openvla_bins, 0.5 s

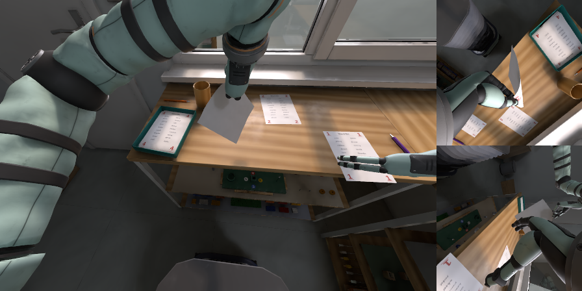R 361 43 355, 8 3 100, -99 -6 8, 81, tips 12 -19 98, 18 98 99, 4 98 100. L 38 -149 341, 11 -40 91, 2 -92 -40, 0, tips 12 -35 105, 14 -44 106, 5 -37 58. Base. Head 6 36. Camera 450, -3 -59 -80

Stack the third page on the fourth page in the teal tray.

128 128 128 128 128 128 255 128 128 128 128 128 128 128 128 128 43 99 153 128 137 141 1 128 128 128 128 128 128 128 128 128 128 128 128 128 128
